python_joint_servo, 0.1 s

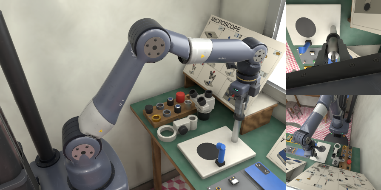R joints 11 44 57 0 79 -114, 606 -109 183, 0 -1 -100, 97 23 0, 25. Torso joints 408. Base. Camera -2 -611 766, 34 75 -57, 89 -45 -6
arm.servo_j([0.194, 0.765, 0.987, -0.007, 1.387, -1.993])
arm.gripper.move(0.025)
torso.move(0.408)
base.move(0.000, 0.000, 0.000)

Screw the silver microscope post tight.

arm.servo_j([0.193, 0.762, 0.993, -0.005, 1.377, -1.564])
arm.gripper.move(0.000)
